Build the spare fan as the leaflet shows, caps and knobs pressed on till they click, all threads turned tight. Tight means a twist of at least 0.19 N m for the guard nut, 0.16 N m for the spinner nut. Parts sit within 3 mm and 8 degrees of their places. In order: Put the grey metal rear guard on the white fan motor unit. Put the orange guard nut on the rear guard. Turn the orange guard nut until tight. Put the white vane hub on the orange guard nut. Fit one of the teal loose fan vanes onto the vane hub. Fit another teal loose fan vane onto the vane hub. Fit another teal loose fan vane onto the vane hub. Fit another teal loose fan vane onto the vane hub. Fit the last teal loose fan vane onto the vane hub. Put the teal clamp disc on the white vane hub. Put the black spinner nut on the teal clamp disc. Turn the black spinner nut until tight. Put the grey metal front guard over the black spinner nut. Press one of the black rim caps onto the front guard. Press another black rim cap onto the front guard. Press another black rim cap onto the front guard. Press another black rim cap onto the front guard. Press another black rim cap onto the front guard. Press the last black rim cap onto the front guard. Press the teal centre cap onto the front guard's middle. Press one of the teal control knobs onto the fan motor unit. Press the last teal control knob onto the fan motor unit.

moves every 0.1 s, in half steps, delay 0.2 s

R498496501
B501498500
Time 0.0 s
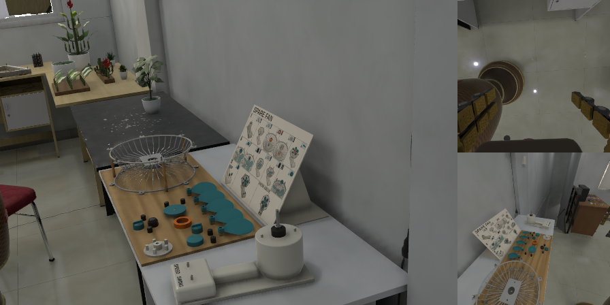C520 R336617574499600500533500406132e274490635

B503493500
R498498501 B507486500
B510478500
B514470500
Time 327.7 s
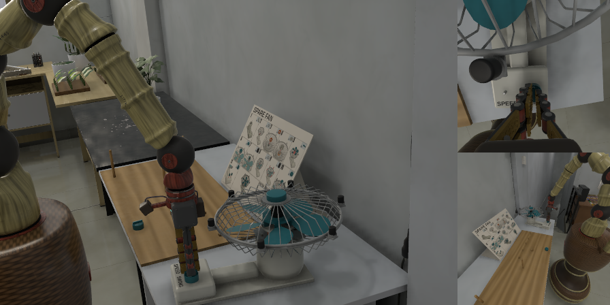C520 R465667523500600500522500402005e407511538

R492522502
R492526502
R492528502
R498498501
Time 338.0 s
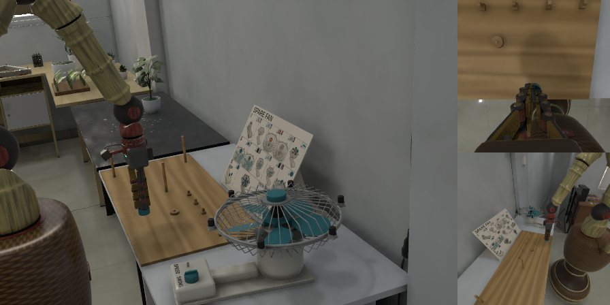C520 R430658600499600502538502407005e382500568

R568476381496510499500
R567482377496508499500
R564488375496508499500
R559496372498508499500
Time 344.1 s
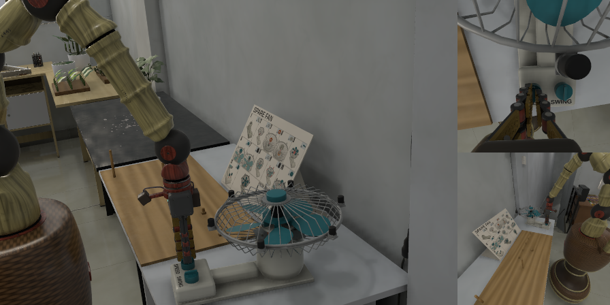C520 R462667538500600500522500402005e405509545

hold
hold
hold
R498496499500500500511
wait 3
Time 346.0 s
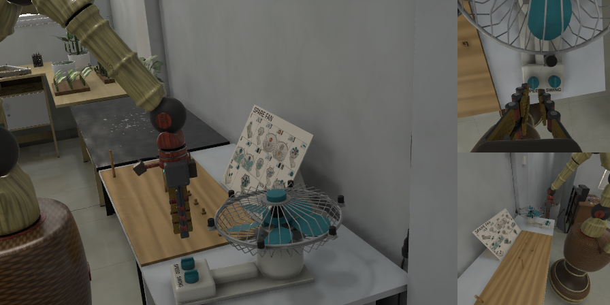C520 R463646538501600500521500402017e393500546

R516426490500500500500
R516424490500500500540
R516426492500500500532
R516428492500500500537
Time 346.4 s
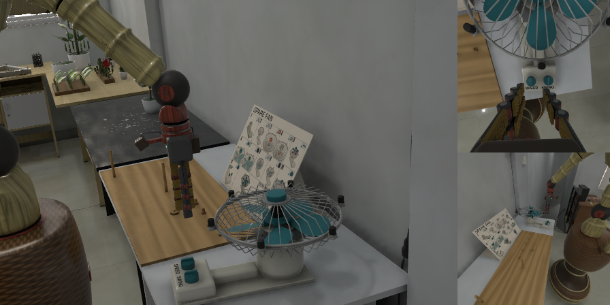C520 R467630535500600500521500402044e385495547

R516428492
R518426491500500500528
R514436492
R511450493
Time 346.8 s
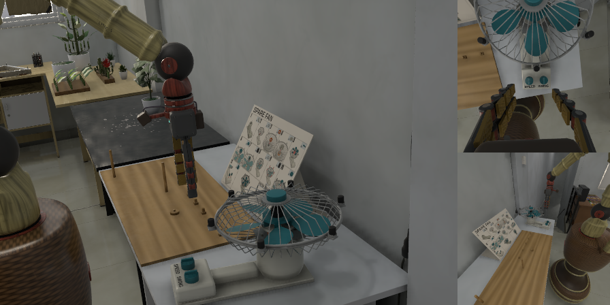C520 R471615534500600500521500402080e381493547

R503474497
R499488498
hold
hold
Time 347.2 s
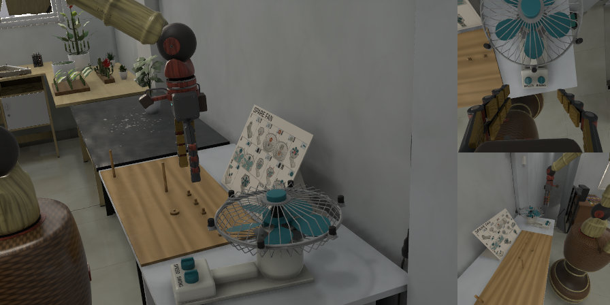C520 R472609533500600500521500402090e380492547

hold
hold
hold
hold
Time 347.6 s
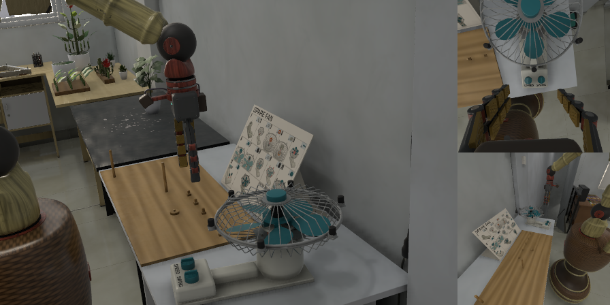C520 R472609533500600500521500402090e380492547

hold
hold
hold
hold
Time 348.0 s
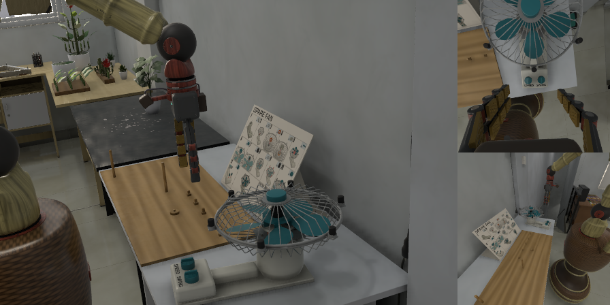C520 R472609533500600500521500402090e380492547

done
